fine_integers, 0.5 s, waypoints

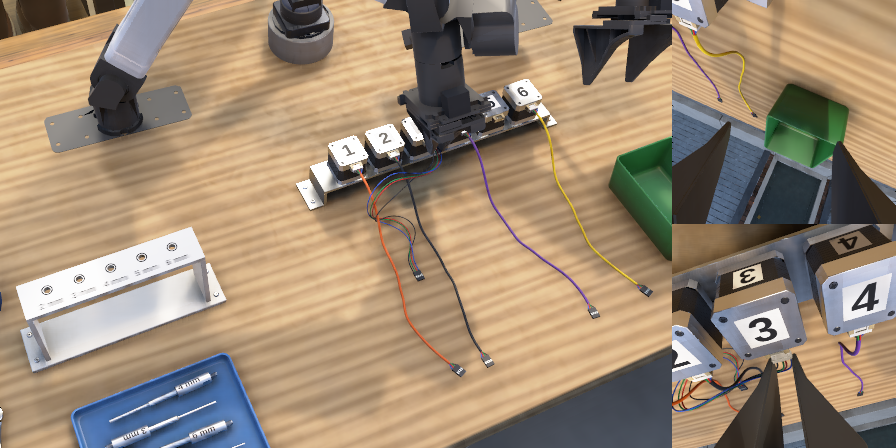R 312 69 77, 39 7 -92, 1 100 8, 13. L 310 326 115, 63 -20 -75, -1 96 -27, 75. Camera 948 -375 961, -52 25 -82, 38 93 5
31209,6883,7673,396,27414,1044,1285,31011,32570,11544,-1255,24447,-3295,7500

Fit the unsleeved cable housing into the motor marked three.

31037,6752,7660,355,27494,991,271,31013,32565,11543,-1253,24448,-3297,7500
